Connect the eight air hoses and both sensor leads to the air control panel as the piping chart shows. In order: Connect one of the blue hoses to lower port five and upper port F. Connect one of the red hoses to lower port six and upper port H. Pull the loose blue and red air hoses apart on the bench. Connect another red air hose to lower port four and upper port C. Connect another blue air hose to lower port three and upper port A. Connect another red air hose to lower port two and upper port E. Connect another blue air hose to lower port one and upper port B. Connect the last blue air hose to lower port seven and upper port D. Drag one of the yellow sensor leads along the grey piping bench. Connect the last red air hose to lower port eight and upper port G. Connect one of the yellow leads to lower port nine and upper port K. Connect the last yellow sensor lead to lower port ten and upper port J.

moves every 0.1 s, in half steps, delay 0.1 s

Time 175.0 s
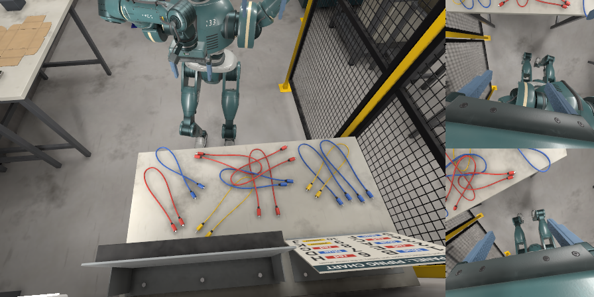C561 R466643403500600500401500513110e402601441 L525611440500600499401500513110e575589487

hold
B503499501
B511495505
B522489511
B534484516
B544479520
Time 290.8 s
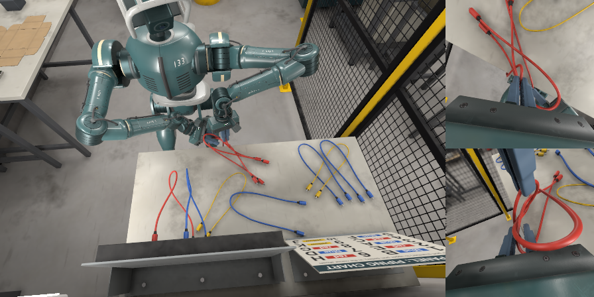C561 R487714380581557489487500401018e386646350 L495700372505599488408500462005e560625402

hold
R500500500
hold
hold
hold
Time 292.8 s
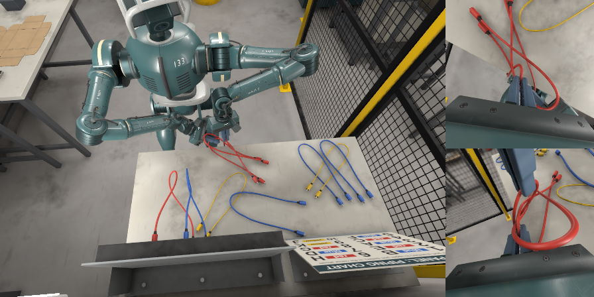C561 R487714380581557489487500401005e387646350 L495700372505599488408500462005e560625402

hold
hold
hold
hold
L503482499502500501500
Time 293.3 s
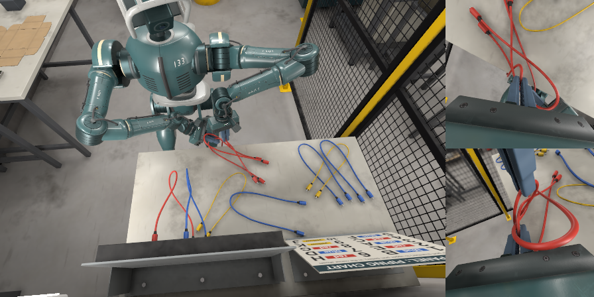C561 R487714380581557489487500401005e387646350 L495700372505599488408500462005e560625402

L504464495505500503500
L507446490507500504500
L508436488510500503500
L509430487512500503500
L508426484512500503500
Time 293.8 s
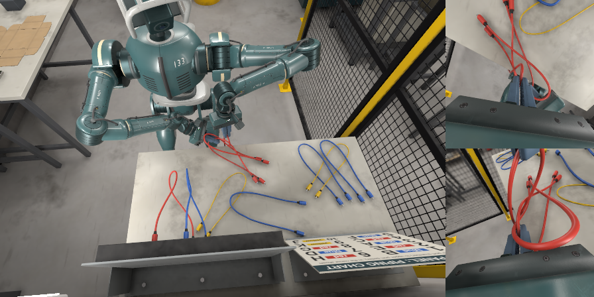C561 R487714380581557489487500401005e387646350 L497688371502600494407500462005e561623406

L509424482507500504500e491474509
L508422479505500503500
L509418478
L508416475501500498500
L507416472
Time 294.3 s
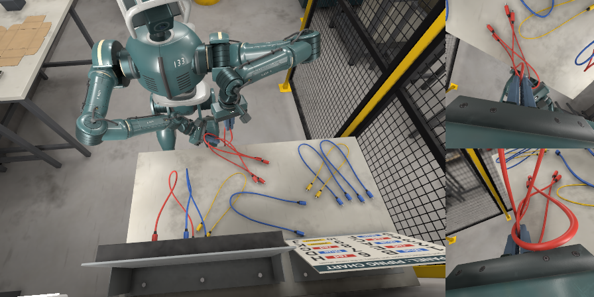C561 R487714380581557489487500401005e387646350 L499667365499600500407499462005e560618408

L506416470
L507416468e477464493
L506418465e472462489
L505418462e469464485
L504420460e467466481
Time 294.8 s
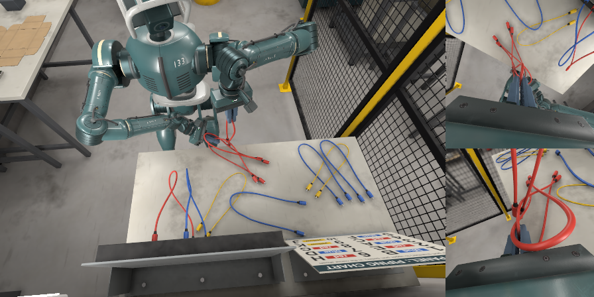C561 R487714380581557489487499401005e387646350 L501645357499600500407500463005e554609406

L501426461e465468481
L501434462e466472479
L502448470e470476483
L502464479
L501482489
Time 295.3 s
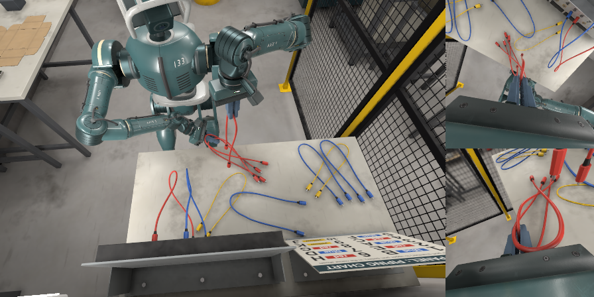C561 R487714380581557489487500401005e387646350 L502628348499600500407499462005e546601401

hold
hold
hold
hold
hold
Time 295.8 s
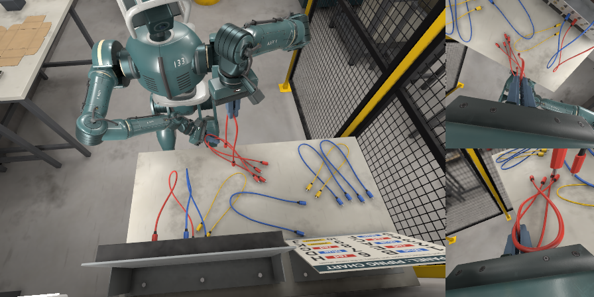C561 R487714380581557489487500401005e387646350 L502627347500600500407500462005e544600400

hold
hold
hold
hold
hold
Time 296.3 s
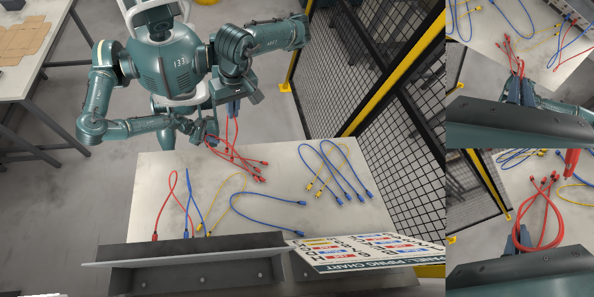C561 R487714380581557489487500401005e387646350 L502627347500600500407500462005e544600400

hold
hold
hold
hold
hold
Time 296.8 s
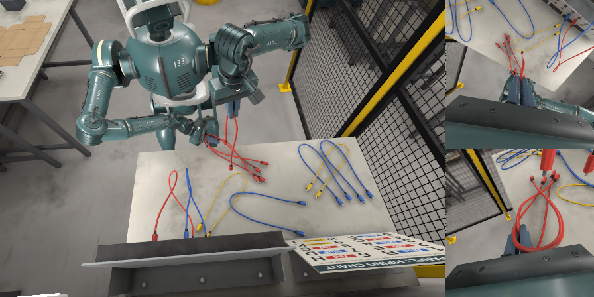C561 R487714380581557489487500401005e387646350 L502627347500600500407500462005e544600400

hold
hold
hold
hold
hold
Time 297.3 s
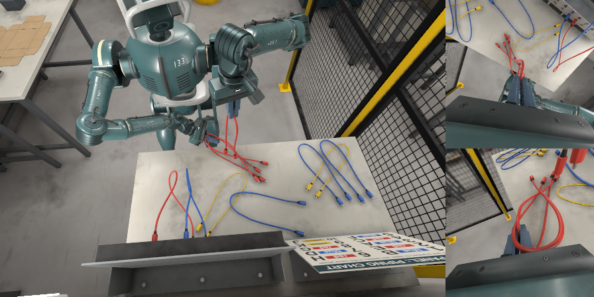C561 R487714380581557489487500401005e387646350 L502627347500600500407500462005e544600400

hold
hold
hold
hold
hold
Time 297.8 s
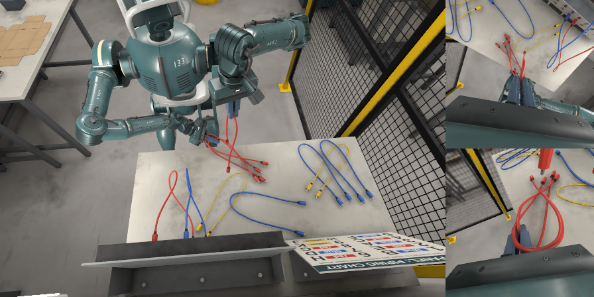C561 R487714380581557489487500401005e387646350 L502627347500600500407500462005e544600400

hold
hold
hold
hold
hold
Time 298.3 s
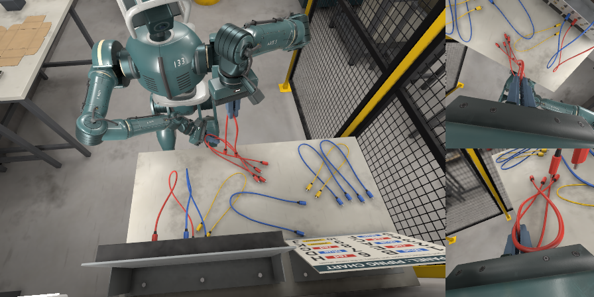C561 R487714380581557489487500401005e387646350 L502627347500600500407500462005e544600400

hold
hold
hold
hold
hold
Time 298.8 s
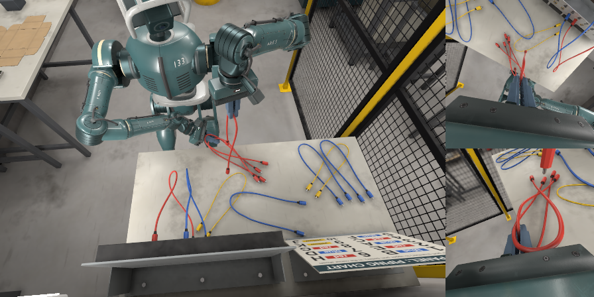C561 R487714380581557489487500401005e387646350 L502627347500600500407500462005e544600400

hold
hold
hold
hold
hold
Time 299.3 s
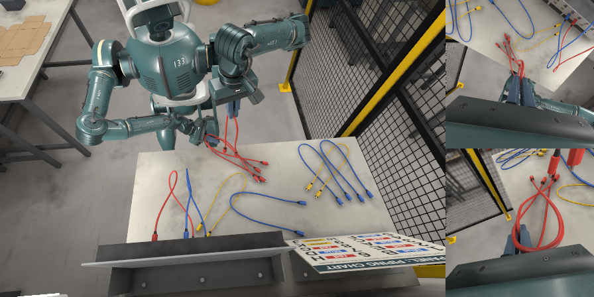C561 R487714380581557489487500401005e387646350 L502627347500600500407500462005e544600400

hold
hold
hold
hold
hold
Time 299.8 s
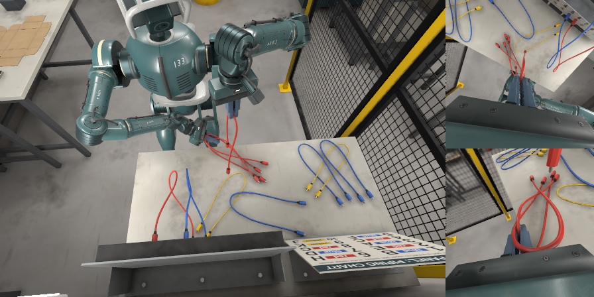C561 R487714380581557489487500401005e387646350 L502627347500600500407500462005e544600400

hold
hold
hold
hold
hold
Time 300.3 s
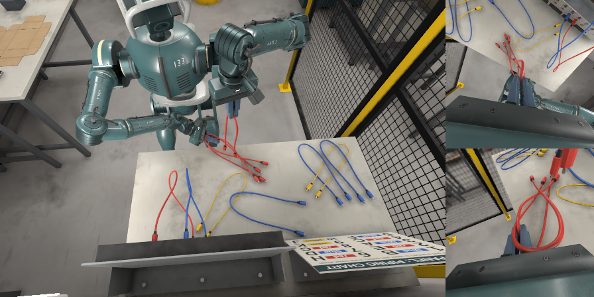C561 R487714380581557489487500401005e387646350 L502627347500600500407500462005e544600400

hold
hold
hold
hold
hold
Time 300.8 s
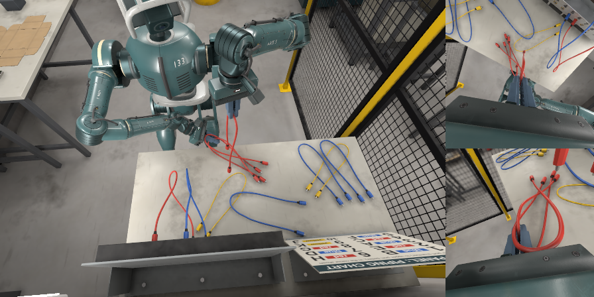C561 R487714380581557489487500401005e387646350 L502627347500600500407500462005e544600400

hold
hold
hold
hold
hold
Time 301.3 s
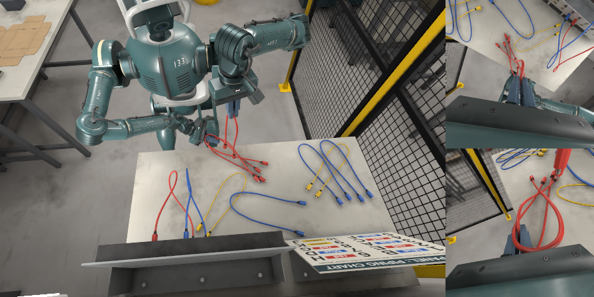C561 R487714380581557489487500401005e387646350 L502627347500600500407500462005e544600400

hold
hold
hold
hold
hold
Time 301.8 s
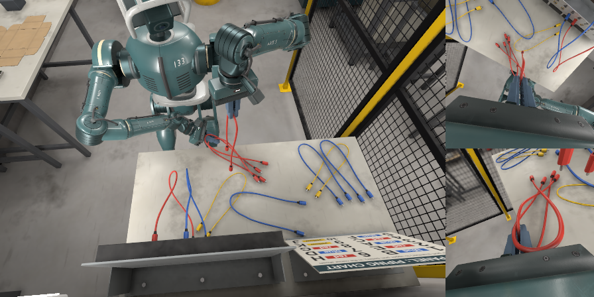C561 R487714380581557489487500401005e387646350 L502627347500600500407500462005e544600400

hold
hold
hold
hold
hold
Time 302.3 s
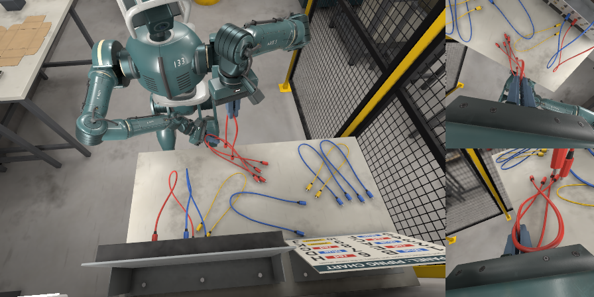C561 R487714380581557489487500401005e387646350 L502627347500600500407500462005e544600400

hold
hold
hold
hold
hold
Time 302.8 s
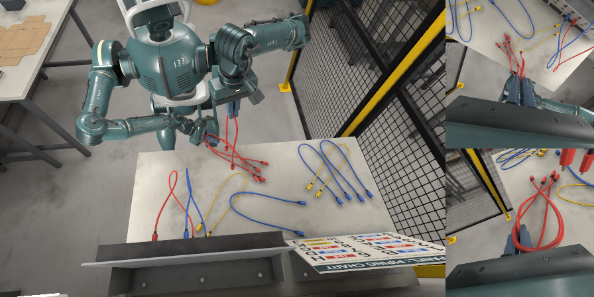C561 R487714380581557489487500401005e387646350 L502627347500600500407500462005e544600400

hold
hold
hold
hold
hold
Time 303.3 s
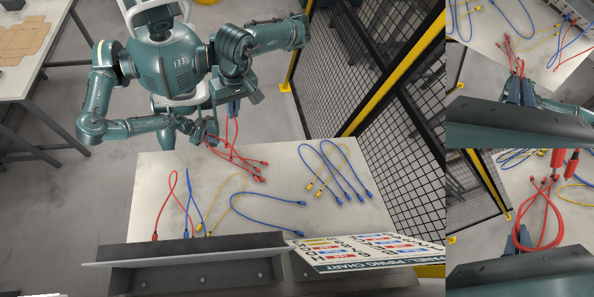C561 R487714380581557489487500401005e387646350 L502627347500600500407500462005e544600400

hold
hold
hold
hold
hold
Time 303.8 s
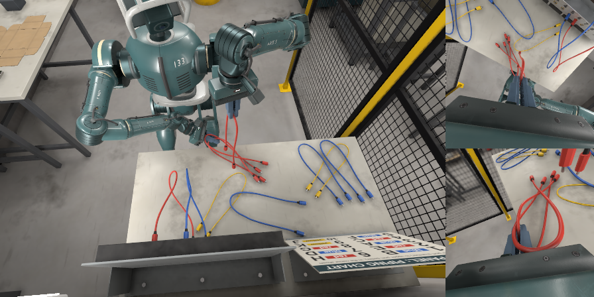C561 R487714380581557489487500401005e387646350 L502627347500600500407500462005e544600400

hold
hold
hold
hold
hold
